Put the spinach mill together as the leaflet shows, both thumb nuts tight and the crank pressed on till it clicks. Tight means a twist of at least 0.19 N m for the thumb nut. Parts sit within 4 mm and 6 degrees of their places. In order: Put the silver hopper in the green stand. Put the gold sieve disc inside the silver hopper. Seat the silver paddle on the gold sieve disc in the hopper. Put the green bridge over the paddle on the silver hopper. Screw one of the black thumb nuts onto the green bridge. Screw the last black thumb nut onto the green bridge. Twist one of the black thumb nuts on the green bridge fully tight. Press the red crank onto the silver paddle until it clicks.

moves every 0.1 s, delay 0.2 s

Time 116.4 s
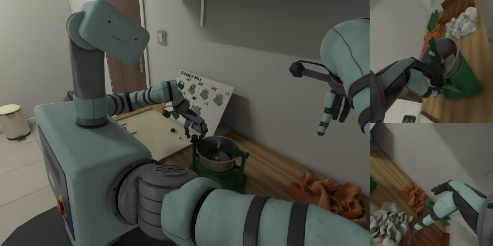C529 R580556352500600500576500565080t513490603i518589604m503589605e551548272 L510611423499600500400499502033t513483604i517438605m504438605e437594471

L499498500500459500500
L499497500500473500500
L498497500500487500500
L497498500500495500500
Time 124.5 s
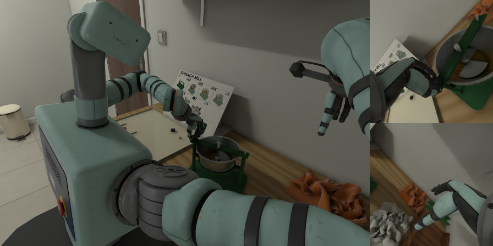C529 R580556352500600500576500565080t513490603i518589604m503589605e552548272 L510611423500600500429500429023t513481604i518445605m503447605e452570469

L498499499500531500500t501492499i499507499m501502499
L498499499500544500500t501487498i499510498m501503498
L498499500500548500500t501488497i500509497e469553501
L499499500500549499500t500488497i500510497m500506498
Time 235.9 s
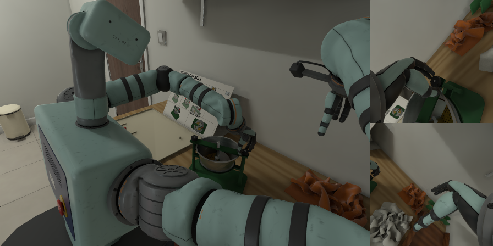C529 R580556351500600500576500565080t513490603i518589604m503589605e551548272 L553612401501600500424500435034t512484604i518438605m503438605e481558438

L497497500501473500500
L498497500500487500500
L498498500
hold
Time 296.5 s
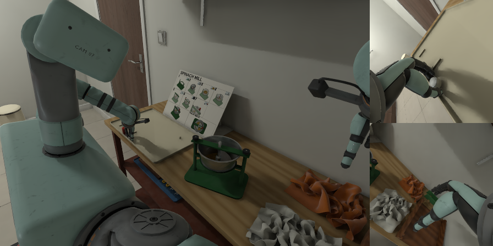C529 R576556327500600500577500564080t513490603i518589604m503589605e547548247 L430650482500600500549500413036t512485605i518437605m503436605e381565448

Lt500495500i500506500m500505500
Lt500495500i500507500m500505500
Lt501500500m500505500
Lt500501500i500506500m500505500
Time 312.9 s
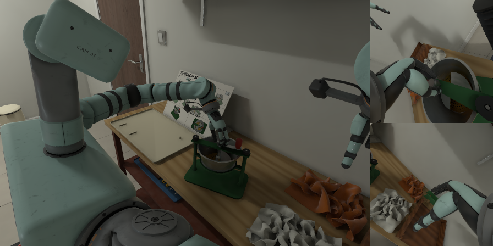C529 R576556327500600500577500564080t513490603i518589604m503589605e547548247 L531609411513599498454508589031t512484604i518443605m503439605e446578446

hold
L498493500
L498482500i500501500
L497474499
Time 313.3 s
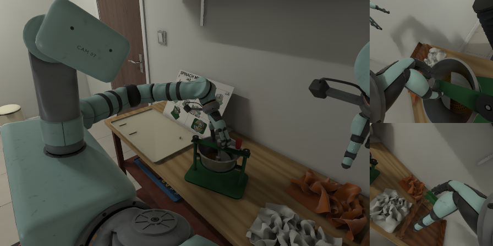C529 R576556327500600500577500564080t513490603i518589604m503589605e547548247 L531609410513599498454508589045t513490604i518431605m503432605e446578446

L495472496
L490473492
L484473488
L479475484
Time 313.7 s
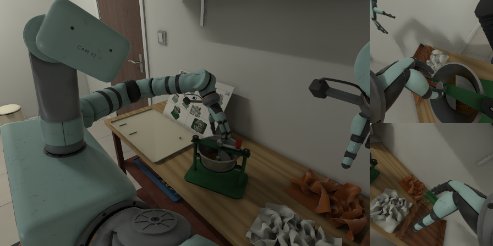C529 R576556327500600500577500564080t513490603i518589604m503589605e547548247 L530600410513599498454508589045t513490604i518432605m503432605e446573447

L476477481
L479481483499501501500e491485503
L485487488e494489502
L490492493
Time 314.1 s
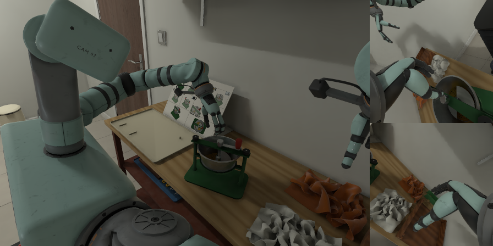C529 R576556327500600500577500564080t513490603i518589604m503589605e547548247 L522589403513599498454508588045t513490604i518432605m503432605e442566449

L495495497
L497497498
hold
hold
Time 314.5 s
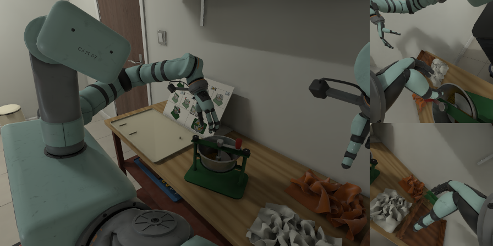C529 R576556327500600500577500564080t513490603i518589604m503589605e547548248 L518586399512599498455508589045t513490604i518432605m503432605e439563449

hold
hold
hold
hold
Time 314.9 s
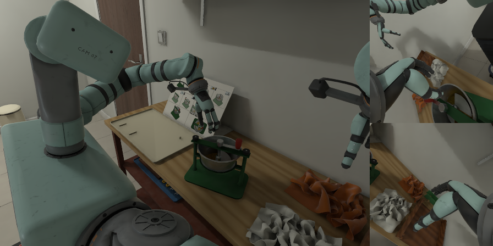C529 R576556327500600500577500564080t513490603i518589604m503589605e547548247 L517586399512599497455508589045t513490604i518432605m503432605e439563450

hold
hold
hold
hold
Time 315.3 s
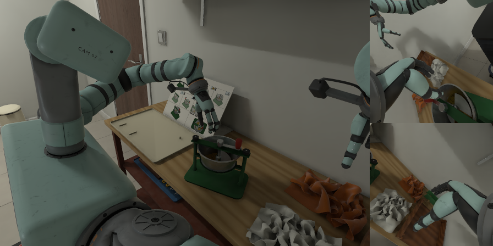C529 R576556327500600500577500564080t513490603i518589604m503589605e547548247 L518586399512599497455508589045t513490604i518432605m503432605e439563449

hold
hold
hold
hold
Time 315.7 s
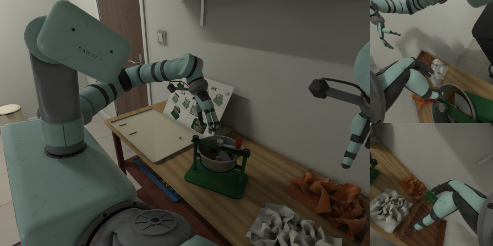C529 R576556327500600500577500564080t513490603i518589604m503589605e547548247 L518586399512599497455508589045t513490604i518432605m503432605e439563449

done
